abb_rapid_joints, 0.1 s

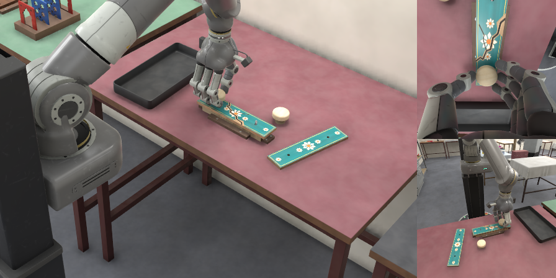R joints 12 51 29 94 -46 51 -165, 640 86 870, 0 0 -100, -100 -6 0, 44, tips 0 -34 176, 30 26 177, 0 33 179, -30 25 177. Torso joints 808. Base. Camera -556 -960 1988, 58 52 -63, 69 -73 3
MoveAbsJ [12.4,51.2,28.9,94.2,-46.5,50.8,-165.1], vmax, fine, tool0;
g_MoveTo 44.0;
Set_thumb [0.0,-34.1,176.0];
Set_index [30.3,26.4,177.1];
Set_middle [0.0,33.2,178.8];
Set_ring [-30.3,24.7,176.9];
Set_torso [808.3];
Set_base [0.0,0.0,0.0];

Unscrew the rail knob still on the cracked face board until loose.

MoveAbsJ [11.1,50.6,26.9,94.6,-44.1,49.7,-155.6], vmax, fine, tool0;
g_MoveTo 49.3;
Set_thumb [0.0,-37.1,176.0];
Set_index [30.3,30.4,177.1];
Set_middle [0.0,37.2,178.8];
Set_ring [-30.3,28.7,176.9];
